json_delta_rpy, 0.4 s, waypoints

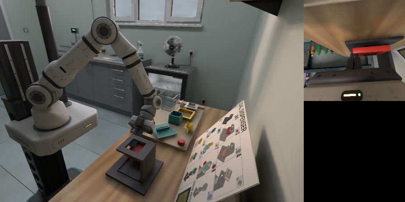R 485 81 872, 0 -81 -58, 100 0 0, 2. Base. Camera 791 -349 1322, -42 81 -42, 88 47 4

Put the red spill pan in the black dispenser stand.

{"arm": {"position": {"x": 6.1, "y": -24.4, "z": -3.5}, "rotation": {"roll": -0.7, "pitch": 0.1, "yaw": 0.0}, "grip": 0.00}, "base": {"forward": 0.1, "left": 0.0, "turn_left": 0.0}}
